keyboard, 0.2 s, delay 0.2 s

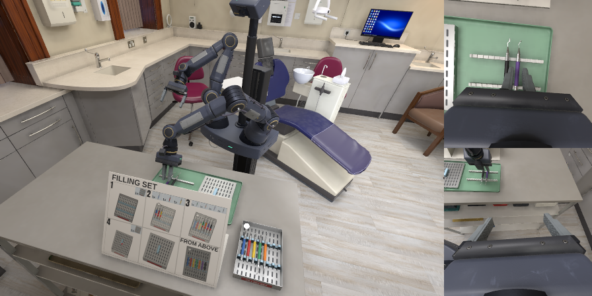R -272 525 1128, -29 64 -71, -95 -15 26, 110. L -227 708 693, -12 90 -42, -96 0 27, 17. Base. Camera 758, 3 60 80, 100 -5 0

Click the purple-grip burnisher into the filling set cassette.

L> f10
